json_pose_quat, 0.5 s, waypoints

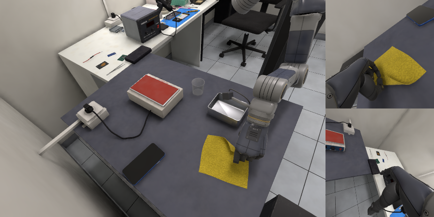R 469 -131 259, 0 0 -100, 100 0 0, 96, tips 15 -12 123, 21 106 124, 4 106 125, -13 107 122, -28 104 102. L 410 599 12, 2 3 -100, -56 -83 -4, 0, tips 18 -40 106, 20 -54 107, 6 -45 62, -10 -43 56, -22 -42 51. Camera 616 821 570, 3 -65 -76, -99 10 -13
{"right": {"position": [0.469, -0.131, 0.259], "rotation": [0.000, 0.707, 0.707, -0.001], "gripper": 0.096, "thumb": [0.015, -0.012, 0.123], "index": [0.021, 0.106, 0.124], "middle": [0.004, 0.106, 0.125], "ring": [-0.013, 0.107, 0.122], "little": [-0.028, 0.104, 0.102]}, "left": {"position": [0.410, 0.599, 0.012], "rotation": [0.017, -0.956, 0.294, -0.006], "gripper": 0.000, "thumb": [0.018, -0.040, 0.106], "index": [0.020, -0.054, 0.107], "middle": [0.006, -0.045, 0.062], "ring": [-0.010, -0.043, 0.056], "little": [-0.022, -0.042, 0.051]}}

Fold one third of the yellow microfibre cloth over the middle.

{"left": {"position": [0.414, 0.611, 0.007], "rotation": [0.010, -1.000, 0.009, -0.002], "thumb": [0.019, -0.045, 0.103], "index": [0.020, -0.049, 0.105], "middle": [0.006, -0.045, 0.063], "ring": [-0.010, -0.044, 0.056], "little": [-0.021, -0.041, 0.052]}}
